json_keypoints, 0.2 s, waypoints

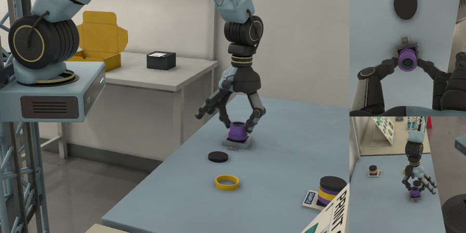R 586 90 65, 0 0 -100, -80 60 0, 44, tips 0 -35 175, 30 120 161, 0 32 178, -30 119 162. Camera 402 -1129 507, 0 94 -33, 100 1 1
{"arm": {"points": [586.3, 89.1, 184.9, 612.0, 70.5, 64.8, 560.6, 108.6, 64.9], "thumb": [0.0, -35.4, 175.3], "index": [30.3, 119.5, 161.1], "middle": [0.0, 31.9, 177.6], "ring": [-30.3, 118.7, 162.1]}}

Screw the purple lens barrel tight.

{"arm": {"points": [586.3, 89.2, 184.7, 599.3, 68.9, 64.7, 573.4, 110.4, 64.8], "thumb": [0.0, -20.4, 171.3], "index": [30.3, 111.5, 167.1], "middle": [0.0, 9.9, 170.6], "ring": [-30.3, 110.7, 168.1]}}
